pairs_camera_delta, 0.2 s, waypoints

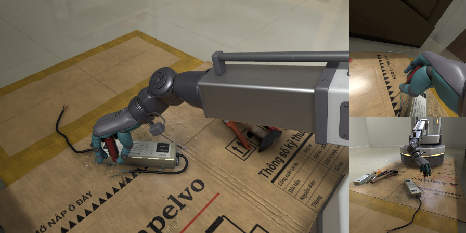R -158 97 657, -19 84 51, -98 -15 -12, 26, tips 14 20 123, 21 65 123, 4 58 123, -8 29 65, -18 31 58. Camera 655, 0 -73 -68

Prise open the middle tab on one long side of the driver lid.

position x=+0 y=+5 z=+4 grip=-1 thumb thumb_x=+0 thumb_y=+2 thumb_z=-1 index index_x=+0 index_y=+0 index_z=+0 middle middle_x=+0 middle_y=+0 middle_z=+0 ring ring_x=+0 ring_y=+0 ring_z=-1 little little_x=+1 little_y=+0 little_z=+1
